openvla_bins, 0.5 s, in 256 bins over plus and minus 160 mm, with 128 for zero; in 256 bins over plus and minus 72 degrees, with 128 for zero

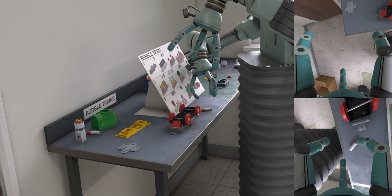R 259 -18 1651, 18 97 -14, -20 18 96, 73, tips 0 -45 147, 39 22 146, -38 22 147. L 144 -130 1198, -38 91 16, 13 -12 98, 142, tips 0 82 147, 71 -41 147, -71 -41 147. Base. Camera 566, -7 -95 -29

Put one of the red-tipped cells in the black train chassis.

129 160 138 127 128 128 132 128 128 128 128 128 128 128 128 128 128 128 128 128 128 128 255 128 128 128 128 128 128 128 128 128 128 128 128
